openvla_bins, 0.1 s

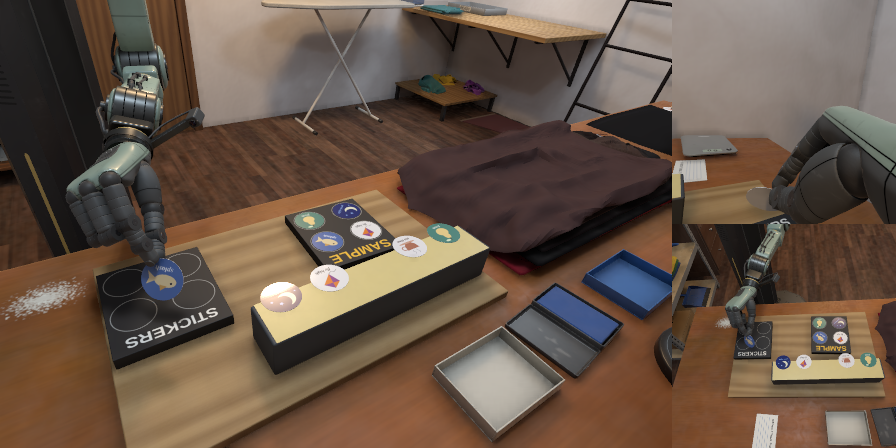R -234 36 501, 39 92 -2, -20 7 -98, 0, tips 20 49 148, 23 62 149, 8 53 82, -14 50 73. Base. Camera 457, 6 -82 -58

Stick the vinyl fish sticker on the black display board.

115 131 126 130 142 128 0 128 128 128 128 128 128 128 128 128 128 128 128 128 128 128
